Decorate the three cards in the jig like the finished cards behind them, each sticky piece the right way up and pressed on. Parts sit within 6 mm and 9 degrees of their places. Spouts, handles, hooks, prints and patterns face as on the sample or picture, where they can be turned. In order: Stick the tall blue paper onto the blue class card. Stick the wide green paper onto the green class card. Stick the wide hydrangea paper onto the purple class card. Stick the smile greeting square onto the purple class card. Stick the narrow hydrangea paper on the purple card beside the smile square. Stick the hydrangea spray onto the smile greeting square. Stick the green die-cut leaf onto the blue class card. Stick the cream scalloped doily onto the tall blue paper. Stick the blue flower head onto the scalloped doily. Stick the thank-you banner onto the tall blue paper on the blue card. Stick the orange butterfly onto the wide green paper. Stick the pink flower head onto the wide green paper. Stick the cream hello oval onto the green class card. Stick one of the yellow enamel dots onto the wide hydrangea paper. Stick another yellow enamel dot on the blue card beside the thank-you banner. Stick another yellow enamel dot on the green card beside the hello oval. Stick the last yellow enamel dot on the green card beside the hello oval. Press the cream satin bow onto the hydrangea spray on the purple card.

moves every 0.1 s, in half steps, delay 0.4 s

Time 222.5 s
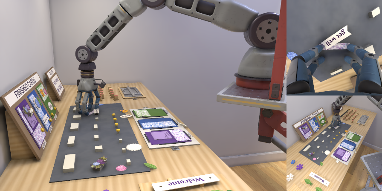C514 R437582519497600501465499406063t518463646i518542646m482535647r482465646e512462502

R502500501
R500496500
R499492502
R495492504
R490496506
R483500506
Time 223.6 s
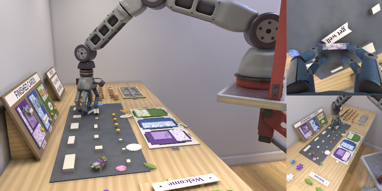C514 R435581520497600501465500406063t518462646i518540646m482529646r482471645e511463502

R500480500
R502474497
R516472484500506500500
R535476467498512499500
R555482448499518497500
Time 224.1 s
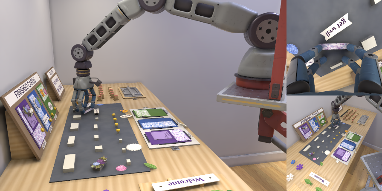C514 R432580521497600501465500406063t518462646i518540646m482529646r482471645e511466503

R569488436499524497500
R580492424499528497500
R589494417498530496500
R593496413498530496500
R593496413499530497500
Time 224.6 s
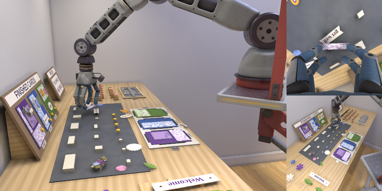C514 R438575515497600501459500409063t518462646i518540646m482529646r482471645e514456499

R593498413501530498500
R593500413501530498500
R593500413500530500500
R593502413498530499500
R593502413498530499500
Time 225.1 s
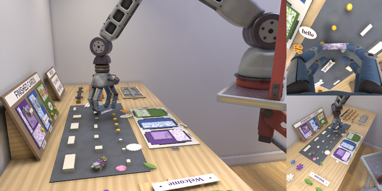C514 R460573494499600500437500423063t518462646i518540646m482529646r482471645e521438488

R592506412501530498500
R592506412500530500500
R592510415500530500500
R589510420498530499500
R579514425499530497500
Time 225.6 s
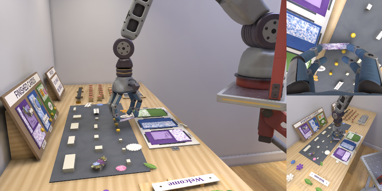C514 R484574472499600500419499442063t518462646i518540646m482529646r482471645e529428474

R568516437500528500500
R555518448500524500500
R539518464500520500500
R521518480498514499500
R509512492498508499500
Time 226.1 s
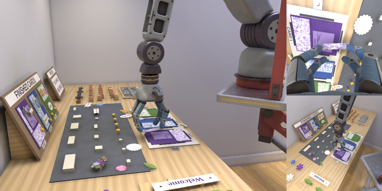C514 R505576452499600501407499463063t518462646i518540646m482529646r482471645e535424458

hold
R500500500
R500500500
hold
hold
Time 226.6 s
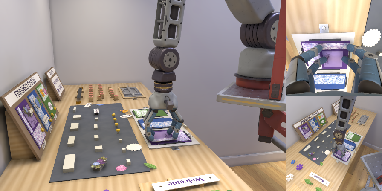C514 R516580442499600500402500480063t518462646i518540646m482529646r482471645e536426450

R503506499
R503510499
hold
hold
hold
R500502500
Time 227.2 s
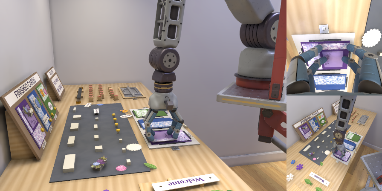C514 R516581442499600500402500480063t518462646i518540646m482529646r482471645e536426450

R500504500
hold
hold
R500502500t500505499i500490499m500502500r500499500
R500500500t500501500i500496500m500508501r500493501
Rt500495500i500502500m500514501r500487501
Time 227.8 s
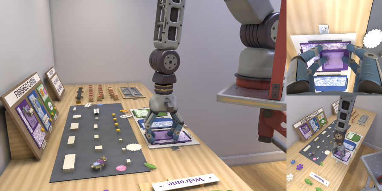C514 R516582442499600500402499480063t518462646i518540646m482528645r482471645e535427450

Rt500494500i500505500m500514501r500485501
Rt500494500r500487500
Rr500493500
Rt500499500r500497500
Rr500497500
Rr500496500
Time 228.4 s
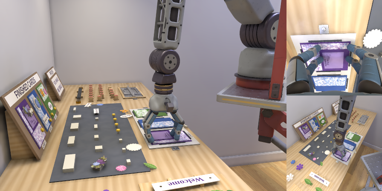C514 R516582442500600500402500480070t518457646i518543647m482542647r482458646e535427450

hold
R502498501
R500496500r500495500
R486496497r500495501
R473498494r500500501
R475502495r500502500
R486506497
R494508499
R498506499r500501500
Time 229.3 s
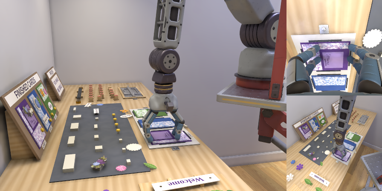C514 R515581442500600500402500480074t518455646i518545646m482544647r482453647e535427450

R500506500
R500506500
Rr500502501
Rr500503501
hold
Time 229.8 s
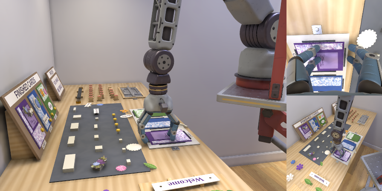C514 R512582441500600501402500480074t518455646i518545646m482544647r482453646e534428450

R500508500
R500510500
Rr500504501
Rr500504502
Rt500500501
hold
R500510500
R500514500r500505502
